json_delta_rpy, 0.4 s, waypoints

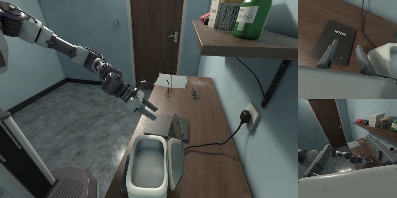R 448 -47 609, 25 97 -7, 97 -24 4, 104. L 681 200 111, 77 9 -63, 12 -99 0, 52. Camera 772 -283 504, -20 82 -54, 97 23 -1

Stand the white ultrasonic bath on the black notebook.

{"right": {"position": {"x": 1.1, "y": -1.4, "z": -0.6}}, "left": {"position": {"x": -14.7, "y": -117.8, "z": 48.0}, "rotation": {"roll": -0.3, "pitch": 1.7, "yaw": -7.7}}}
